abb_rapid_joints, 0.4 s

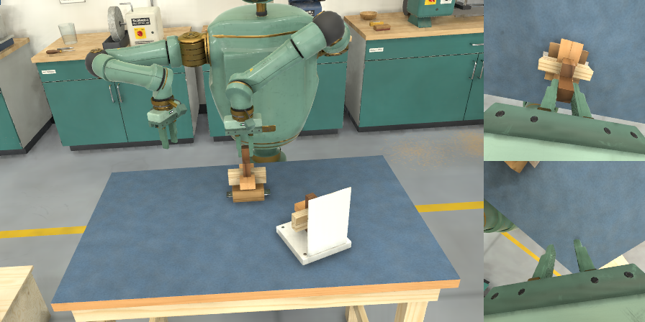R joints 91 83 -87 139 -127 108 142, 318 -325 179, 1 0 -100, 87 -50 1, 34. L joints 120 -11 -120 96 131 -67 111, 365 -87 148, 2 1 -100, -1 -100 -1, 23. Torso joints 339. Base. Camera 1488 -95 785, -86 0 -51, 3 100 -6
T_ROB_R: MoveAbsJ [91.2,82.6,-86.8,138.7,-127.0,107.8,141.7], vmax, fine, tool0;
T_ROB_R: g_MoveTo 34.2;
T_ROB_L: MoveAbsJ [120.2,-10.6,-119.6,95.5,131.1,-67.1,111.1], vmax, fine, tool0;
T_ROB_L: g_MoveTo 23.1;
Set_torso [339.1];
Set_base [0.0,0.0,0.0];

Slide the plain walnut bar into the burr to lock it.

T_ROB_R: MoveAbsJ [91.4,82.6,-86.7,138.8,-126.9,108.0,141.6], vmax, fine, tool0;
T_ROB_L: MoveAbsJ [115.6,-11.4,-121.1,94.5,126.2,-65.9,112.6], vmax, fine, tool0;
T_ROB_L: g_MoveTo 0.1;
Set_torso [337.9];
